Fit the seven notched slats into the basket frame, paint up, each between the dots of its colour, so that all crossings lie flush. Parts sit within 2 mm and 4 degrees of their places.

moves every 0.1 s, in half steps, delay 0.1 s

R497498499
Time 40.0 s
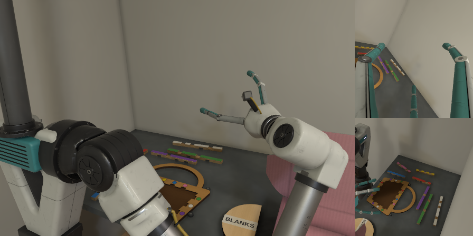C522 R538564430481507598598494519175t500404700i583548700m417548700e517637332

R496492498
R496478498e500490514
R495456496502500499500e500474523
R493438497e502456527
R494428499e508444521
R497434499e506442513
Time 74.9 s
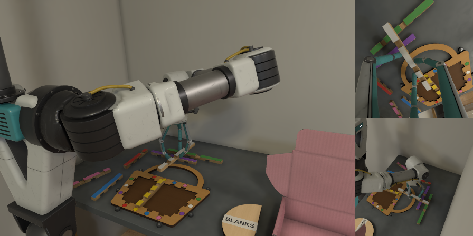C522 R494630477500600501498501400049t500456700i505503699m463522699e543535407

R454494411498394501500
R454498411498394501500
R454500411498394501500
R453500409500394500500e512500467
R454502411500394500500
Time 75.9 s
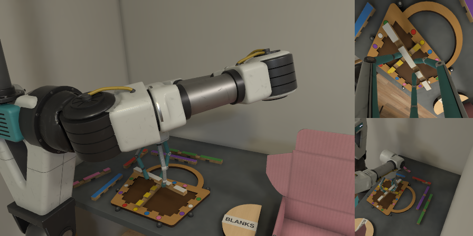C522 R477632442500600500599500486049t500456700i505503699m463522699e548535396

R486526478
R492524491
R496518498
R497512499500500500500
R497506499
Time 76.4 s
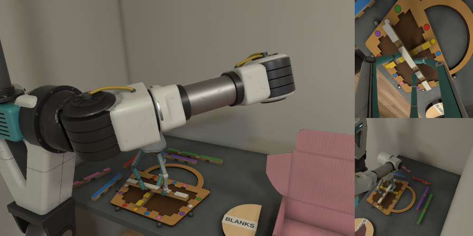C522 R475637438500600499600500502049t500456700i505503699m463522699e548537397

hold
R497500499
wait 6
R498500497501502502500
R497502495501504502500
R497506495
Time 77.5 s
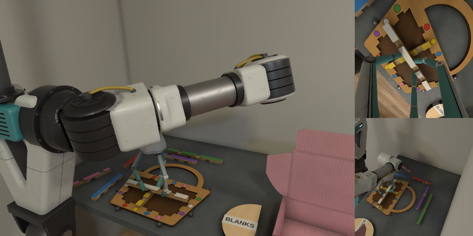C522 R475638438500600499600500502049t500456700i505503699m463522699e548538397

R496510498
R497510499
R497510499
R497508499
hold
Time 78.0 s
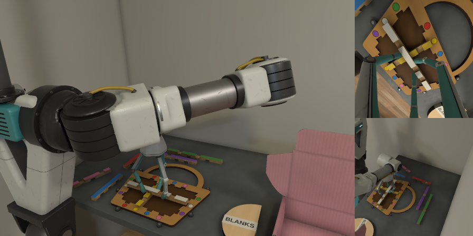C522 R475640438499600500600501500049t500456700i505503699m463522699e548539396

R497502499
R497500499
R497500499
R496500498
R496500498
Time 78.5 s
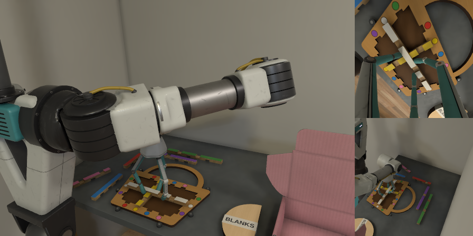C522 R475641438499600500600501500049t500456700i505503699m463522699e548540397

R498502497
R499504498
R498504501
hold
hold
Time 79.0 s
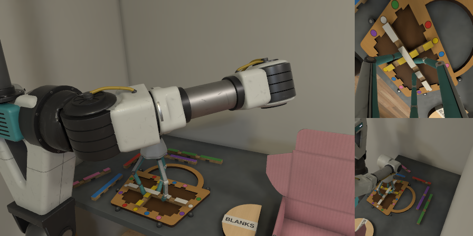C522 R475642437499600500600501500049t500456700i505503699m463522699e548540397

R497500499
hold
hold
Rt500491500i503502499m493504500
Rt500490500m492505500
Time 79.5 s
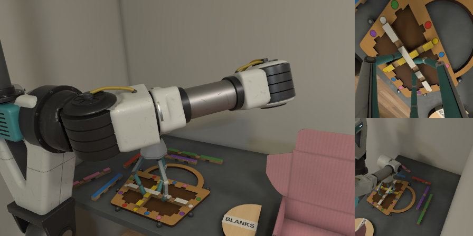C522 R475642438499600500600501500050t500455700i505503699m463522699e548541397

Rt500490500i503502499m491505500
Rt500498500i506503501m497501500
Rt500503499i504502501m501499500
Rt500505499m503498500
Rt500504500i500500501
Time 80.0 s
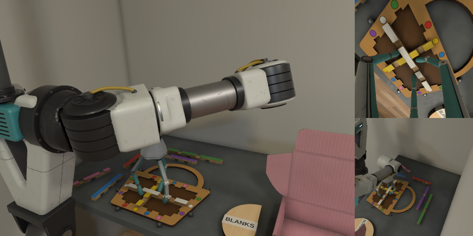C522 R475642438499600500600501500065t500448700i511506699m456526699e548541397

hold
hold
Rm500499500
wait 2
R496492498
R493482497
R487460498504496502500
R478440502509488504500
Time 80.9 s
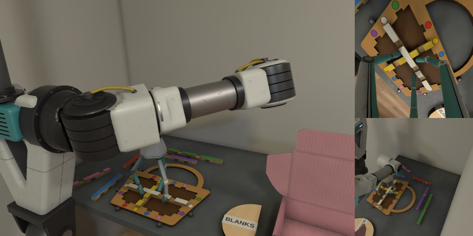C522 R475641437499600500600501500062t500451700i511506700m457525699e548540397

R456426513520472506500
R429424523528454506500e493458507
R403432534533438503500e479456541
R387446542535428499500e464458572
R376460546533424496500
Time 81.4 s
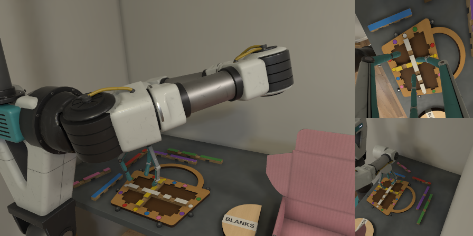C522 R463627443494599515596502527062t500451700i511506700m457525699e547533398

R374466550532422492500
R371478550529424489500
R370484552529426487500e413476613
R372490551527430486500e402478608
R378494550524434485500e398480597
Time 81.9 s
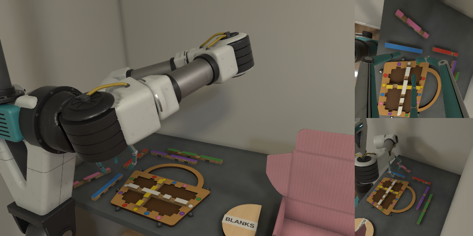C522 R437622454488594531568485572062t500451700i511506700m457525699e532527422

R392500546519446486500
R409506540516456488500
R433512532511470491500
R454514524507480493500
R475512513
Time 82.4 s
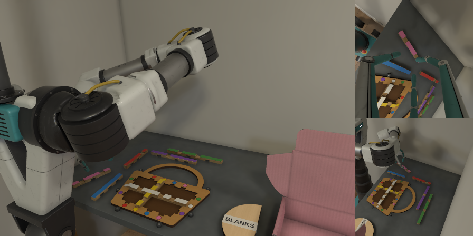C522 R417622464485592537538471588062t500451700i511506700m457525699e512524440

hold
hold
hold
R493510507492500498500
R489522516481500493500
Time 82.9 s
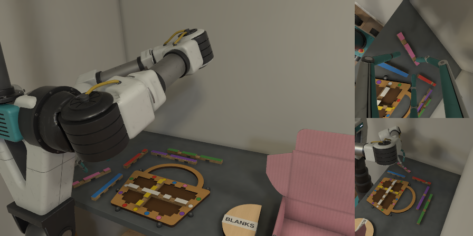C522 R415624465485591538535469589062t500451700i511506700m457525699e509525442

R485534528471500487500
R482542535464500484500
R480548540459500483500
R479554539459500483500
R482556535463500485500
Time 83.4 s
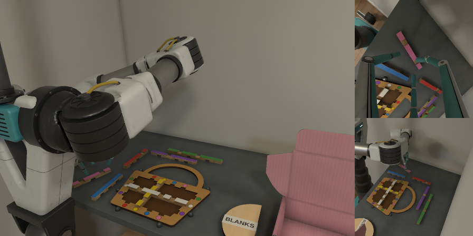C522 R413632470494598516533487593062t500451700i511506700m457525699e502530447

R484556524472500489500
R490546514484500493500
R494534506
R498520501
R498510501500500500500
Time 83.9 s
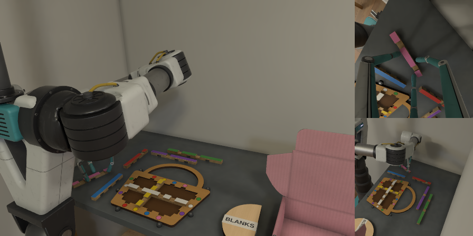C522 R411642473500600500533500595062t500451700i511506700m457525699e493540453

hold
hold
hold
Rt500505500i494496499m504498501
hold
Ri493496499m503498500
